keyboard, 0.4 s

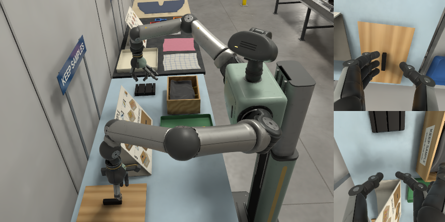R -208 849 1457, -1 100 0, 100 1 2, 27, tips 0 -23 145, 23 103 129, 0 22 147, -23 99 132. L -239 920 699, -1 100 1, 4 1 -100, 46, tips 0 33 145, 23 -30 147, 0 -31 146, -23 -30 147. Base. Camera 1052, -3 60 80, 100 5 0

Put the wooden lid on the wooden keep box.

R> x1 L> a37 f37 w13 i1 e1 x1
